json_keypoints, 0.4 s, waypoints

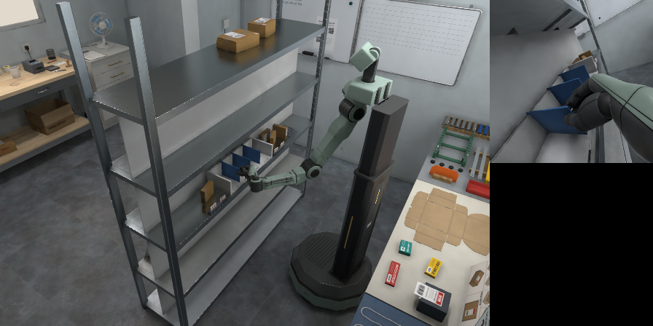R 548 404 92, 89 13 -43, 16 -99 3, 0, tips 18 46 149, 31 66 149, 8 65 149, -13 52 67. Base. Camera -730 1636 1440, 57 -57 -58, -70 -71 1
{"arm": {"points": [441.2, 388.7, 144.4, 546.6, 414.4, 92.2, 549.8, 394.5, 92.8], "thumb": [18.5, 46.2, 148.6], "index": [30.8, 65.7, 149.5], "middle": [8.0, 65.3, 149.5], "ring": [-13.4, 51.6, 67.3]}, "base": [0.0, 0.0, 0.000]}

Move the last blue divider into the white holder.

{"arm": {"points": [441.0, 388.8, 143.3, 546.2, 417.1, 91.4, 550.3, 392.0, 92.1], "thumb": [18.3, 42.6, 148.9], "index": [30.9, 68.8, 149.6], "middle": [7.5, 68.3, 149.7], "ring": [-13.3, 50.7, 67.9]}}
